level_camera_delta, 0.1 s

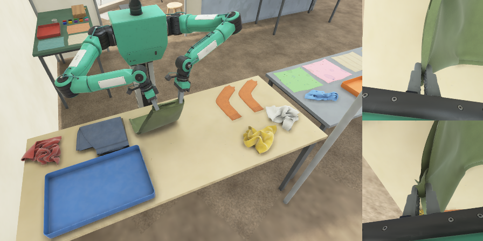R -150 800 885, 30 95 -12, -29 21 93, 11. L -21 800 937, -12 95 -27, -39 21 90, 7. Base. Camera 1870, -1 72 70, 100 2 0

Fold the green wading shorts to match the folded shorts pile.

R491468522496501499495 L492468521497499498501 B500500500
